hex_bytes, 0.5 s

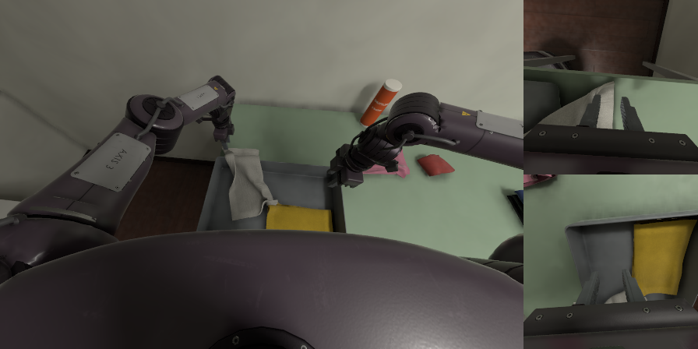R 228 511 256, -13 99 10, -12 9 -99, 36. L -163 649 502, -1 100 -5, 12 5 99, 32. Base. Head 0 62. Camera 692, 0 89 47, 100 0 0

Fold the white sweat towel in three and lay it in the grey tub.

8057FD7FA800800800ABE7FF7F383A800800800B67800800800800800
